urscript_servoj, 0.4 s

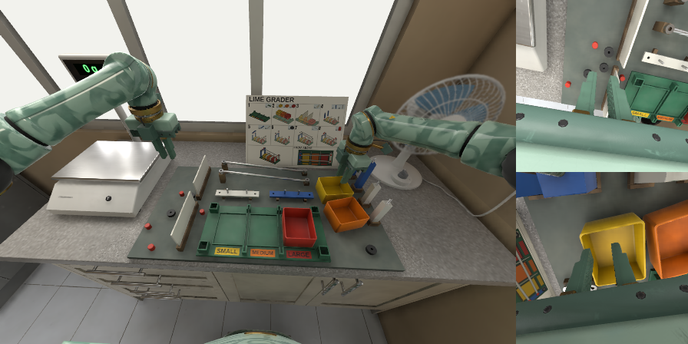R joints 97 35 -109 69 -107 89 -92, 570 -278 93, 0 1 -100, -99 -13 0, 26. L joints 89 46 -72 87 131 -130 -94, 522 290 214, 1 0 -100, 0 -100 0, 16. Torso joints 401. Base. Camera 128 4 532, 72 3 -70, 4 -100 0
servoj([1.6871, 0.6195, -1.8959, 1.1964, -1.8757, 1.5489, -1.6089]) # right
rq_move(195) # right
servoj([1.5448, 0.7989, -1.2531, 1.5128, 2.2937, -2.2659, -1.6358]) # left
rq_move(218) # left
set_torso([0.401])
set_base([0.000, 0.000, 0.0000])

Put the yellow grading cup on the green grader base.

servoj([1.6759, 0.5558, -1.8900, 1.1212, -1.8657, 1.5577, -1.6151]) # right
servoj([1.5422, 0.7997, -1.2526, 1.5142, 2.2909, -2.2641, -1.6364]) # left
set_base([0.000, 0.000, 0.0003])
